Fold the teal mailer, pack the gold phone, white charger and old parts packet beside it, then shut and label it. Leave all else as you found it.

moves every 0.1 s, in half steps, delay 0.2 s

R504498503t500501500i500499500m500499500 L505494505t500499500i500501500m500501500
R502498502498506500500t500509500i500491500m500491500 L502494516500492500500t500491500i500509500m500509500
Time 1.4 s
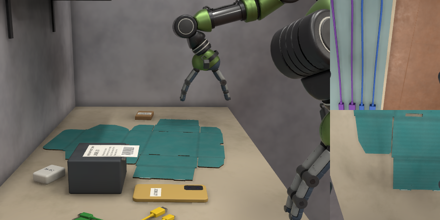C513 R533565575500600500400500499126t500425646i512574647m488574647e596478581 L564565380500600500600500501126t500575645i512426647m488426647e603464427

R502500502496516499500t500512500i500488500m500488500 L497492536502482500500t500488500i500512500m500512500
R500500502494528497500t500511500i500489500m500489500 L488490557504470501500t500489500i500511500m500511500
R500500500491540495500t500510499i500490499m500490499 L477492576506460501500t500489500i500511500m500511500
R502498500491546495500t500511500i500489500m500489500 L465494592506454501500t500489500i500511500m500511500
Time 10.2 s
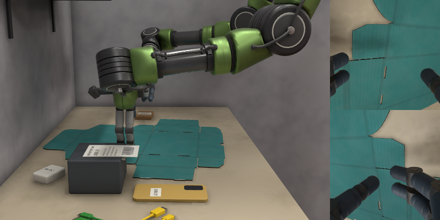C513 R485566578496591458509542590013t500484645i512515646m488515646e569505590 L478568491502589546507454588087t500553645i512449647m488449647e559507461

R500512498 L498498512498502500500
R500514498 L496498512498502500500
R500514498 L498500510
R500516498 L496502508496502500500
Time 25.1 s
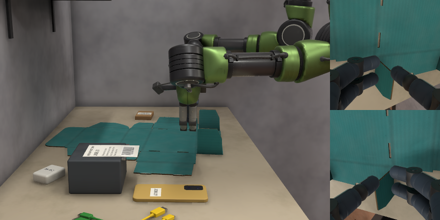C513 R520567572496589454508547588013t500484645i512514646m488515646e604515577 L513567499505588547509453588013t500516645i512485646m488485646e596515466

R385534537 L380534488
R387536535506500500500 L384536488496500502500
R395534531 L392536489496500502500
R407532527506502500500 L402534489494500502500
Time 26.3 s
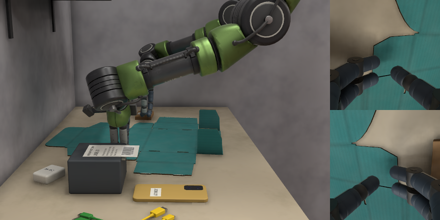C513 R483580584496591458509542590013t500484645i512514646m488515646e560500595 L474580494505590542509457590013t500516645i512485646m488485646e549502461

hold
hold
hold
L502498500
hold
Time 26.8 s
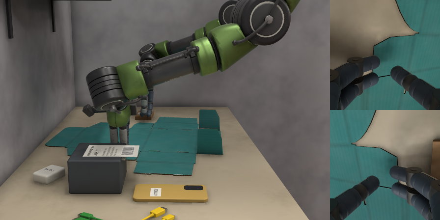C513 R483580584495591458509542590013t500484645i512514646m488515646e560500595 L474580494504590542509457590013t500516645i512485646m488485646e549502461

hold
R504514500 L502516500
R504528500 L502530500498500502500
R504532500 L502534500
R502526500 L502528500
R502516496500500498500 L502516502
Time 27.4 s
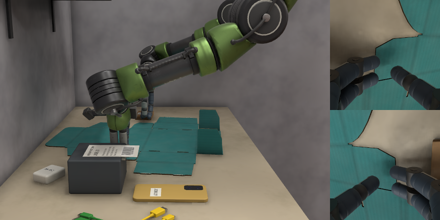C513 R483583584496591458509542590013t500484645i512514646m488515646e559499595 L474583494504591542509458590013t500516645i512485646m488485646e548501461

R502506494 L504508506
R502502488 L504500510
R502498486 L506498514
R502494488m500500501 L506494512m500500501
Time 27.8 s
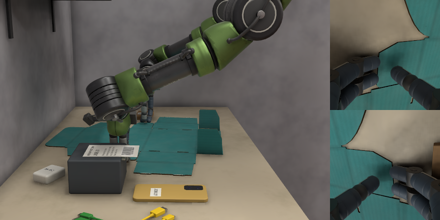C513 R483586584496591458509542590013t500484645i512514646m488515646e555496597 L474586494504591542509458590013t500516645i512486646m488486646e545499461

R502488490i500500501 L504488508
R502484492 L504484506i500502500
R502480492i500498500 L504480506
R502474492i500496499m500496499 L504474506i500504499m500504499
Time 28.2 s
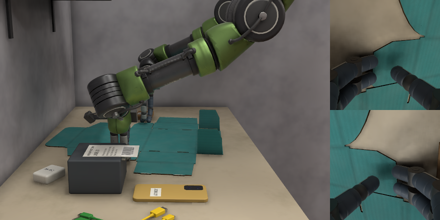C513 R483585582496591458509542590016t500484645i512517647m488517647e556497596 L474585496504591541509459591016t500516645i512483647m488482648e546500462

R502470490m500495498 L504470508i500505499m500505499
R504464486i500494498m500494498 L506466512i500506498m500506498
R503460480m500493498 L505460518m500507497
R501456470i500493498m500493498 L505456528i500507498
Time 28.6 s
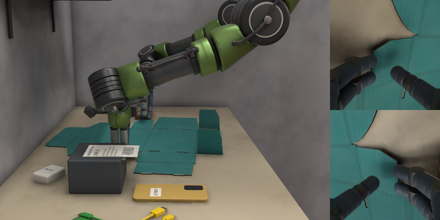C513 R483581582496591459509542590016t500484645i512518648m488518648e559499594 L474581496504591541509459591017t500516645i512482648m488482648e549502463

R499454462m500492497 L507454536i500508498m500508498
R498456448496498502500i500492497 L508456550506502498500i500508498m500508498
R498460438492498502500m500492497 L510462560508502498500m500508498
R496472426486500502500i500494498 L512474574514502498500m500507498
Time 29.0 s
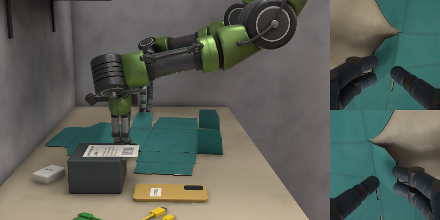C513 R483574579496591459509541591014t500484645i512516647m488516647e564502591 L474574500503591541509459591015t500516645i512484647m488484647e553504464

R494484420482500499500i500498500 L512486580516500498500
R495502416480500501500i500501501m500500501 L511502582520500497500i500498501m500499501
R495518418480500501500i500503502m500503502 L512518580520500497500i500495502m500496502
R496536426480500501500i500505503m500504503 L512536572520500499500i500494502m500495502
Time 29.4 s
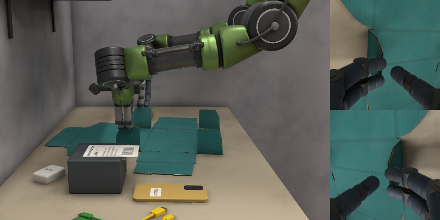C513 R481569567496588453509547588006t500484645i512508644m488508644e566504588 L476569511504589546509453588006t500516645i512493644m488493644e555505467

R498550438480500501500i500506503m500506503 L510550560520500499500i500492503m500493503
R499556454i500507503m500507503 L509558544i500491503m500492503
R499554468490500502500i500505502m500504501 L503554530510498500500
R501542480i500505502 L505542518i500496501
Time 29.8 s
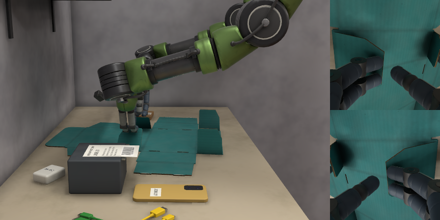C513 R480575556495583444508556582010t500484645i512512646m488512646e562503586 L477575522506583556509444582011t500516645i512488646m488488646e552503470

R502528488 L506528510502500500500m500499500
R504514494 Li500498501
hold
Ri500502500
